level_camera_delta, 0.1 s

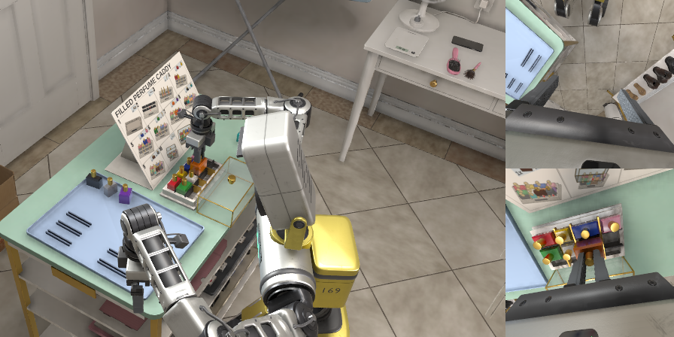R -20 1339 1444, 0 100 0, 44 0 90, 15. L -116 1099 761, 0 100 0, 4 0 -100, 110. Base. Camera 2207, 8 69 72, 99 -12 0

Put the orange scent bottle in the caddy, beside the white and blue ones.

R500504500500499502485 B500500500
